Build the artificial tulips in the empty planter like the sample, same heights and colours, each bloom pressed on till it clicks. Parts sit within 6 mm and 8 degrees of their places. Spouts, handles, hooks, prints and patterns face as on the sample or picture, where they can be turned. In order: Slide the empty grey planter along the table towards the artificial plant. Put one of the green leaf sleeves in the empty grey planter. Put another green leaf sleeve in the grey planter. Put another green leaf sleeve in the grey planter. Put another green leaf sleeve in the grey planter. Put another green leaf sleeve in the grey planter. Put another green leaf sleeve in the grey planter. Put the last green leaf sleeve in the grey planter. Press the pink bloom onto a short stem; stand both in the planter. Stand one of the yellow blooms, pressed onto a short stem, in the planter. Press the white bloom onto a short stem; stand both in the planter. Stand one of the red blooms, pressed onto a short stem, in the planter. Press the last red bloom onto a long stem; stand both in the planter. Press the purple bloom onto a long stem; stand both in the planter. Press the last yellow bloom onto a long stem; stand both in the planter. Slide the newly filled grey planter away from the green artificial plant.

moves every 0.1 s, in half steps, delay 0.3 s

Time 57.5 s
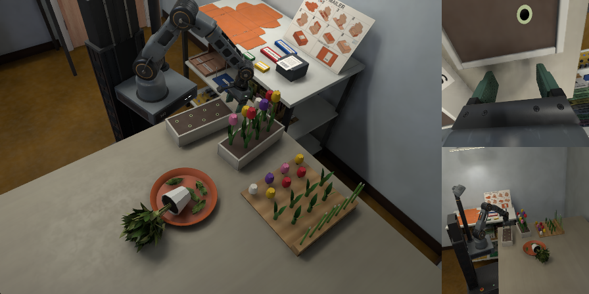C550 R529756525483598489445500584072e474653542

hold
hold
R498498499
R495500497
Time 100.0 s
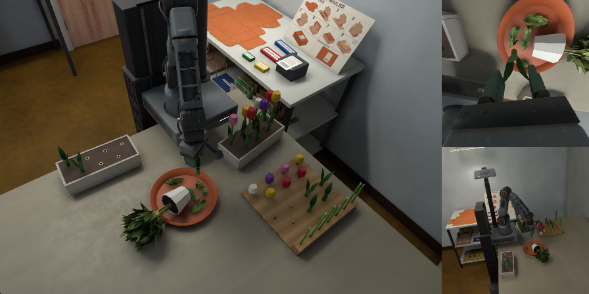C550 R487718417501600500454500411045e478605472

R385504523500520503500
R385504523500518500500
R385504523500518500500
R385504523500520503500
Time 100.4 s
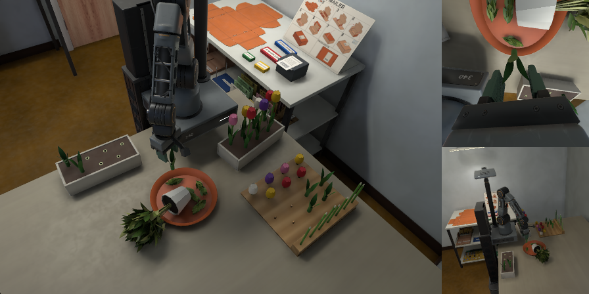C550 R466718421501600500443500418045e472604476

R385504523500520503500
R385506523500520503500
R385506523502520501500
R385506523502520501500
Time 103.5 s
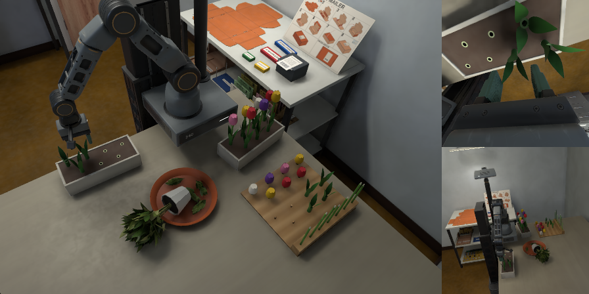C550 R383728440500600500410500456054e434617467

R508462497
R521472494
R548482491500498500500
R576490486
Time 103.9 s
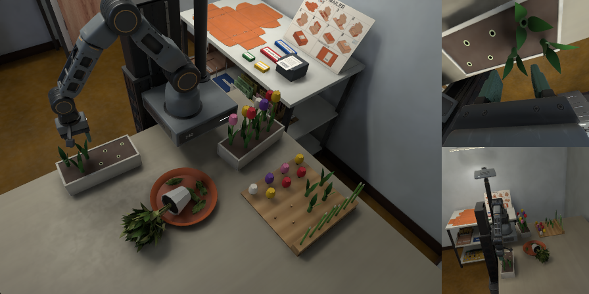C550 R383726440500600500410500456054e436616468

R598496481500498500500
R605500479500498500500
R609502478500496500500
R610504479
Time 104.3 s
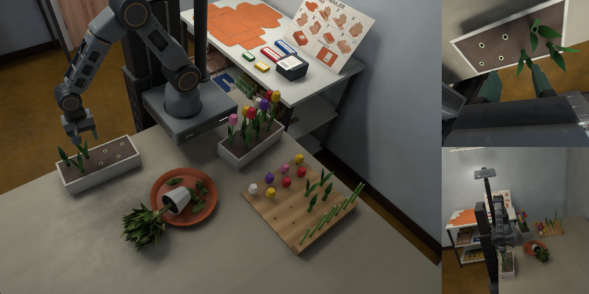C550 R392720438500600500411499455057e444611470

R612504477
R612506477500498497500
R610506479500496497500
R612506477500496500500
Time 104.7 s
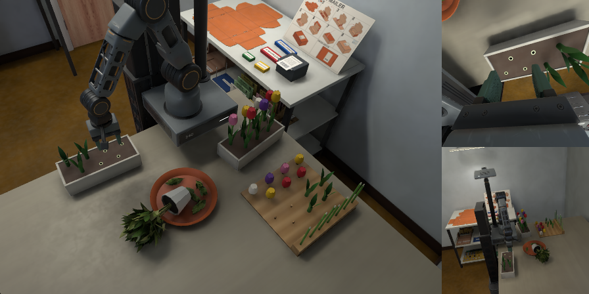C550 R415721433499600500412499453057e456607471

R612506477500496500500
R612508477
R610508479500498497500
R612508477500498497500
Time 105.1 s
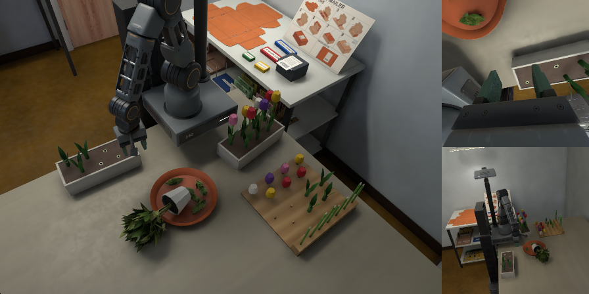C550 R435722429499600500413499451057e465605473

R612508477500496497500
R610508476
R610508476500498500500
R612508475500498500500
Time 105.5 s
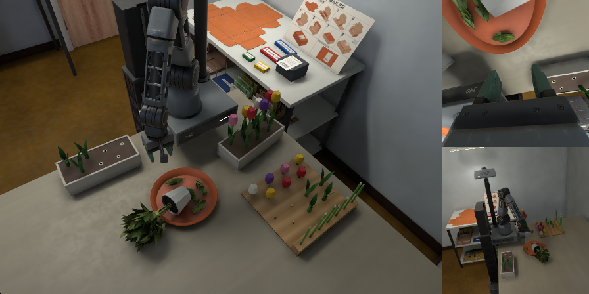C550 R461723424499600500414499450057e471605472

R613510476500496497500
R613510476500496497500
R612508475
R613508476498498499500
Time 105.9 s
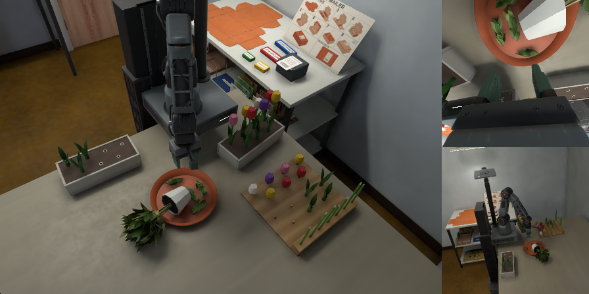C550 R484725419499600500415499448057e477606467

R613510476500496497500
R613510476
R612510475501498498500
R613510476500498500500
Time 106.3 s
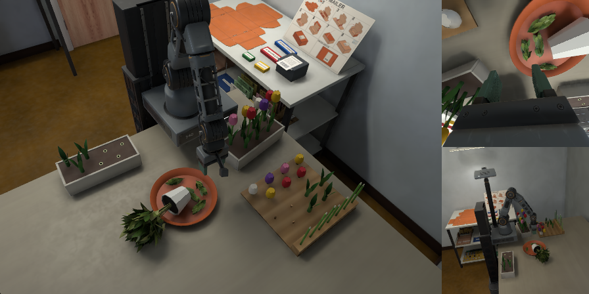C550 R505727415499600500416499446057e487609461

R613510476500496500500
R613510476
R612510475500498497500
R612510475500496497500
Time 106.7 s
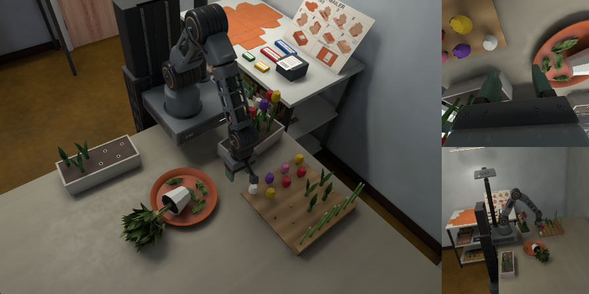C550 R531729409499600500417499444057e499615455

R613510476
R613510476500498500500
R612510477500498500500
R610512476498496499500
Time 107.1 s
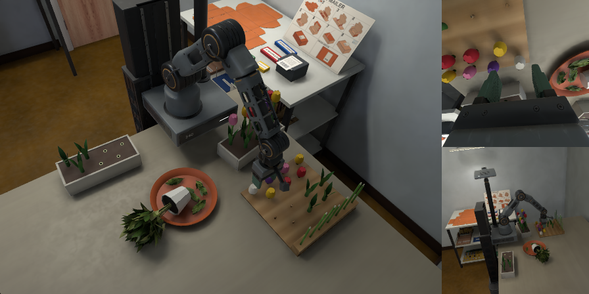C550 R554731405500600500418500442057e511624450

R607512476500496497500
R600510478
R581508483
R559506487500498500500
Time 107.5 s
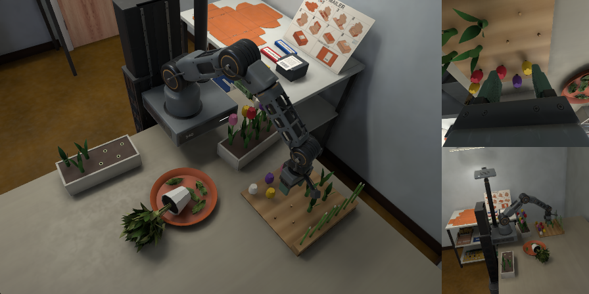C550 R577733400499600500419499441057e523637447

R531502492
R511502496
hold
hold
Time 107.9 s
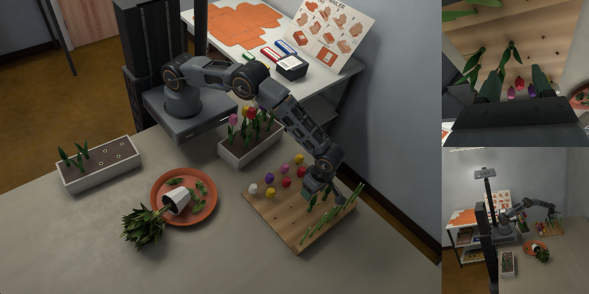C550 R594734396500600500420500440057e532653444

hold
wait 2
R500518497
R500534497
R500542497
